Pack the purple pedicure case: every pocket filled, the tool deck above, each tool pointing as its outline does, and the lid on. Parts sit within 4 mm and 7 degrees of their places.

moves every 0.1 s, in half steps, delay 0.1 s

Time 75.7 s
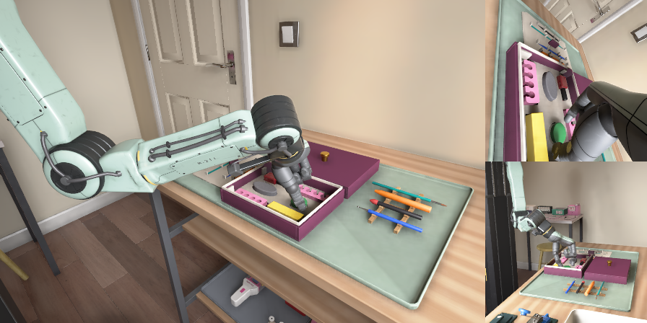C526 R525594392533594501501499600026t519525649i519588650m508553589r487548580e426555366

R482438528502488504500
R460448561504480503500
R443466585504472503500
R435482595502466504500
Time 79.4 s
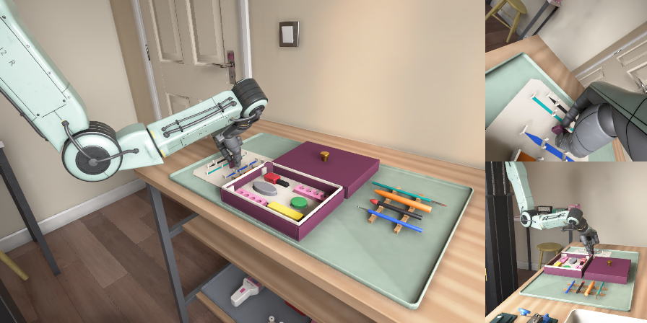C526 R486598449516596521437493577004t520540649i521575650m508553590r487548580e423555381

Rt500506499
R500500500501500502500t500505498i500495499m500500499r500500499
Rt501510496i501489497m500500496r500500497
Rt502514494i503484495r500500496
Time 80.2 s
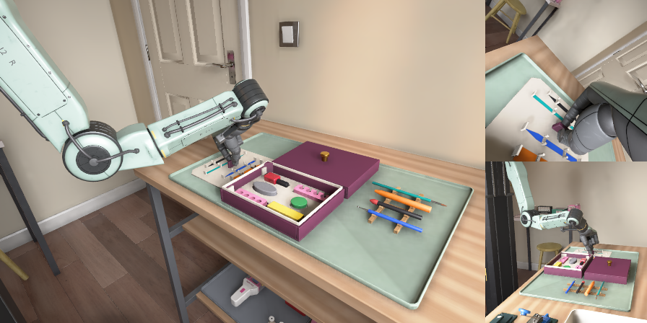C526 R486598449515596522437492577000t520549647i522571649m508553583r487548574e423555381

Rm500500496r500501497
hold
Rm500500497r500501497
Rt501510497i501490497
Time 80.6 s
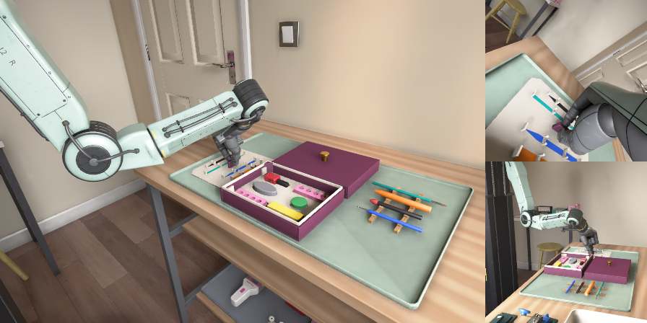C526 R486598449515596522437492577000t520549647i522571649m508553579r487549571e423555381

Rt500503499i500497499m500500501r500500501
Rt500499500i500501500
hold
Rt500499500
Ri500501500
Rt500498500i500502500
hold
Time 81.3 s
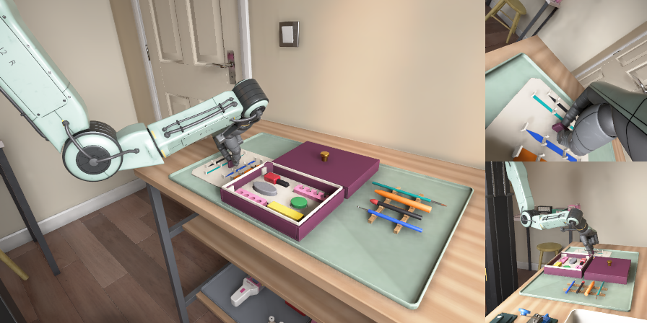C526 R486598449515596522437492577000t520546648i522573649m508553579r487549571e423555381

Rt500498500m500500501r500499501
Rt500494500i499501500m500500502r500499504
Rt500493501i499501501m500500503r500499506
Rt500494501r500500506
Rm500500503r500500504
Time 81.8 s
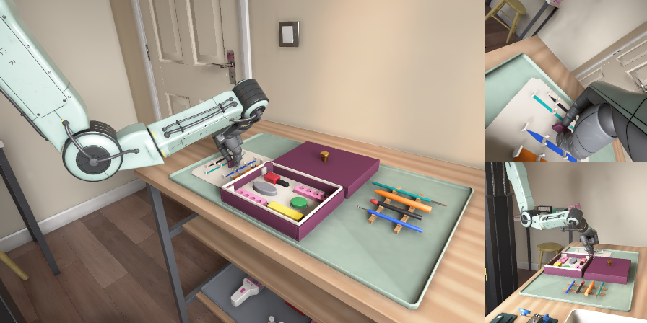C526 R486598449515596522437492577004t520541648i522575650m508553581r487548575e423555381

hold
Rt500499500m500500503r500500501
R500498500m500500503r500500501
R500490500
R500476500m500500503
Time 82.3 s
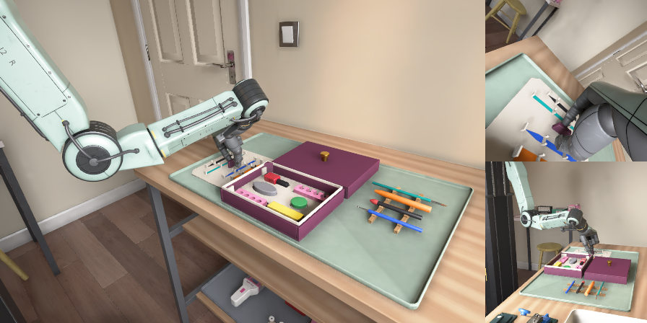C526 R486598449515596522437492577007t520538648i521576650m508553585r487548579e423555381

R500462500
R500452500m500500502
R500452500m500500502
R500462500499500498500
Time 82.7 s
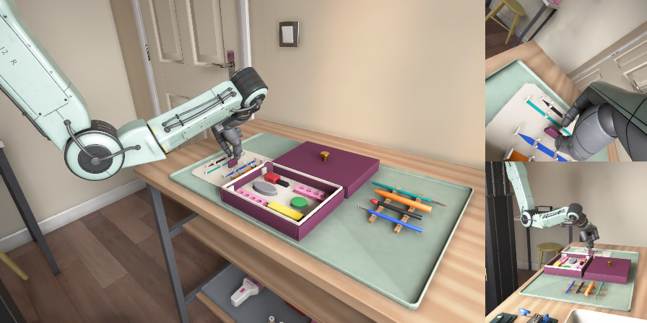C526 R486590449515596522437493577007t520538648i521576650m508553588r487548580e424555381

R498482501
R498498501
hold
hold
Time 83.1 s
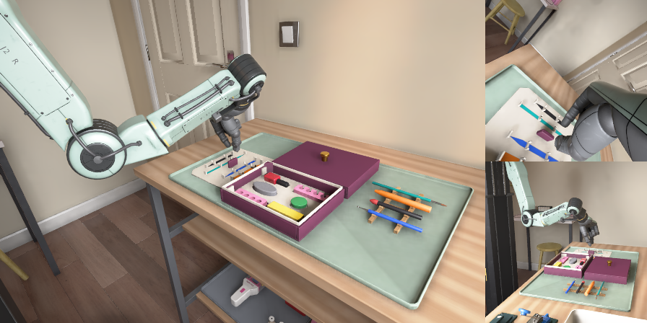C526 R486585449516596521437493577007t520538648i521576650m508553590r487548580e425555382

hold
R498510501
R497522504501500502500
R495536504
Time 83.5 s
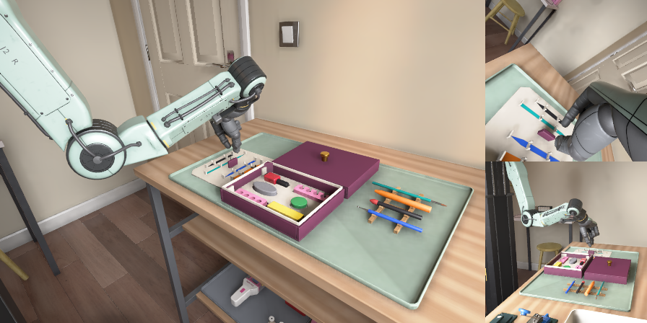C526 R485587449516596521437493577007t520538648i521576650m508553590r487548580e425555382

R497544504
R498540501
R499530498
R499520498
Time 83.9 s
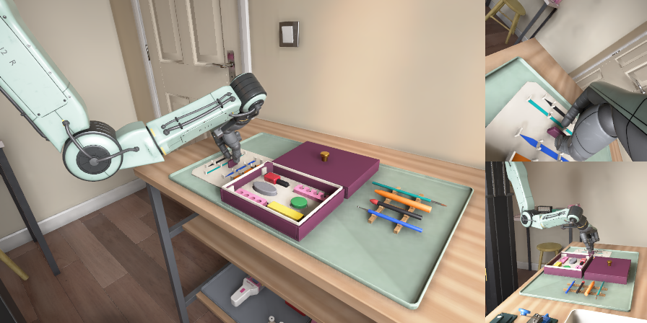C526 R485596450515596522437492577007t520538648i521576650m508553590r487548580e423555381

R500512500
R500506500
R500502500498500501500
hold
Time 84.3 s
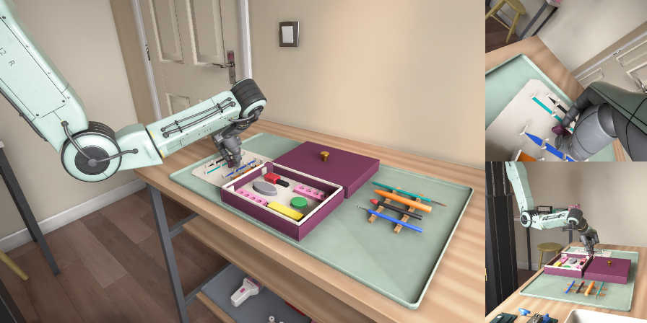C526 R485598450515596522437493577007t520538648i521576650m508553590r487548580e422555381

hold
Rt500502500i500496500
Rt500504500i500495500
Ri500494500
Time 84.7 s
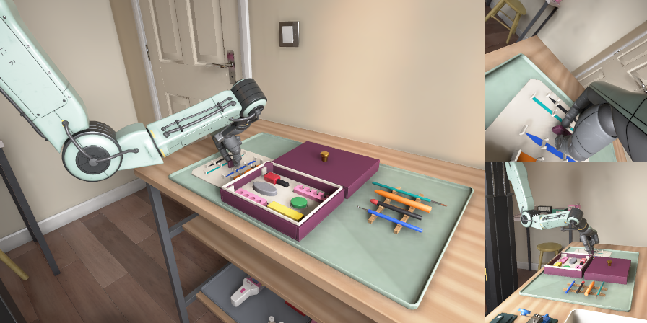C526 R485598450515597521437493577005t520539648i521574650m508553590r487548580e423555381

Rt500504500i501494500
Rt500503500i501494500
Rt500503500i501494500
Rt500499500i500498499
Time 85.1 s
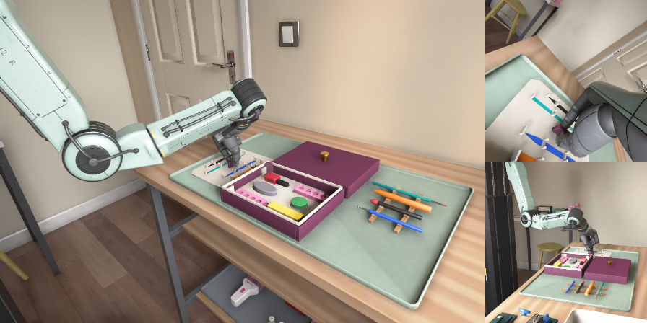C526 R485598450515597521437493577000t520543648i522568651m508553590r487548580e423555381

Rt500506498i501492497m500500498r500500499
Rt501513496i502487495m500499496r500500496
Rt502518494i503483493
Rm500500496r500500496
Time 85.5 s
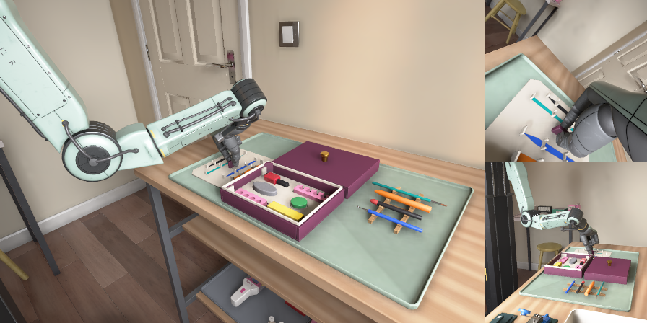C526 R485598450515597521437493577000t520543648i522565650m508552587r487548577e423555381

Rt502517494i503483493m500500496r500500497
Rm500500496r500500497
Rm500500496r500501497
hold
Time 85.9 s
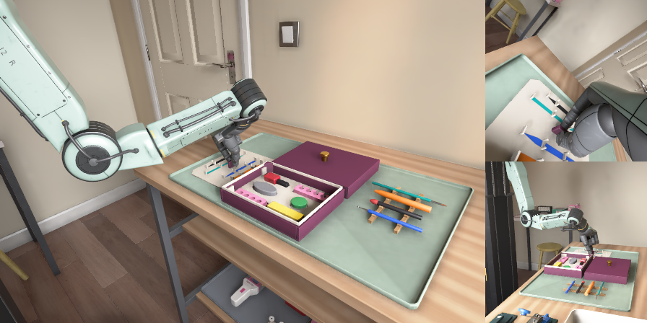C526 R485598450515597521437493577000t520544648i522565650m508552583r487548573e423555381

R500490500m500500496r500501497
R500474500
R500454500500502500500m500501497r500501497
R501436497500504500500
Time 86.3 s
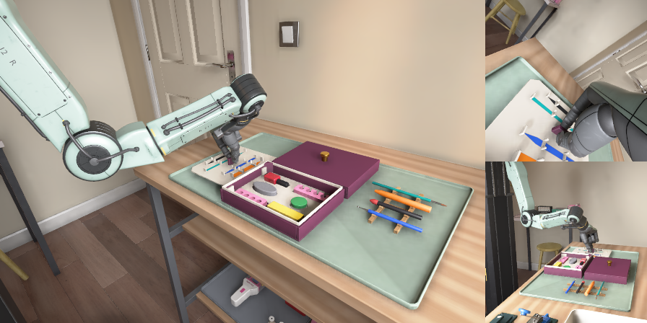C526 R485594450515597521437493577000t520544648i522565650m508552578r487550569e423555381

R510432484499516503500
R526442461498536505500m500501499r500502499
R535460443496550506500
R538476440496554506500
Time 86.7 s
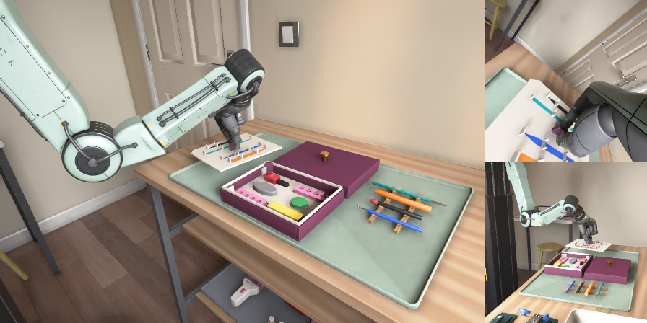C526 R488582446516597518449493586000t520544648i522565650m508554576r487551568e424555380

R537490443496554506500
R534496446495556504500
R533498449496556502500
R533498449497556499500
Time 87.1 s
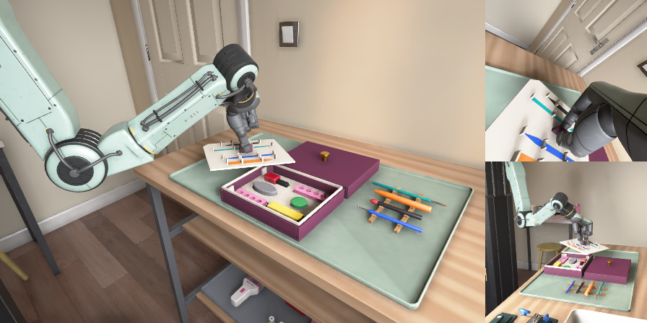C526 R496579432517598508489493599000t520544648i522565650m508554576r487552567e419557375

R531500450496556497500
R531500450496556495500
R533500449496556495500
R536502445497556495500
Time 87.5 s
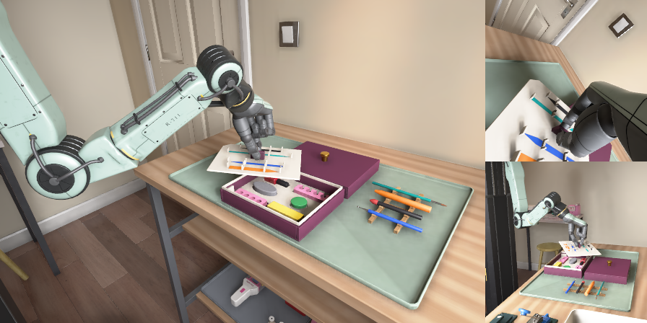C526 R505579419519598497537495593000t520544648i522565650m508554576r487552567e412559372

R536502445497554493500
R534506446497548493500
R531510452497538493500
R525516459497528493500
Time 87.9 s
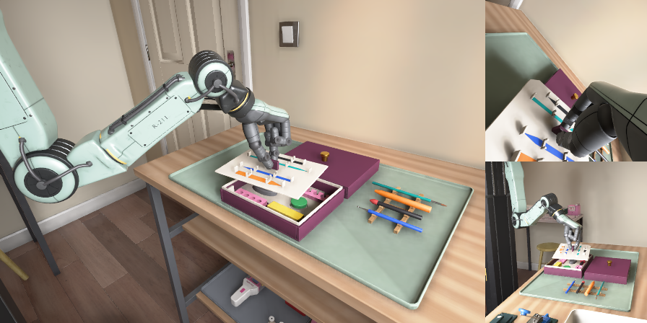C526 R512579408520597489567495574000t520544648i522565650m508554576r487552567e407559371

R516522473497520495500
R507524488498510496500
R501518497499504498500
hold
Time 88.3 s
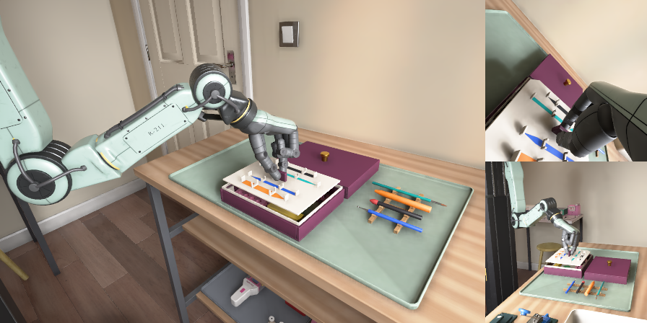C526 R516584401521597485578493562000t520544648i522565650m508554576r487552567e405560370

hold
R500500500
hold
hold
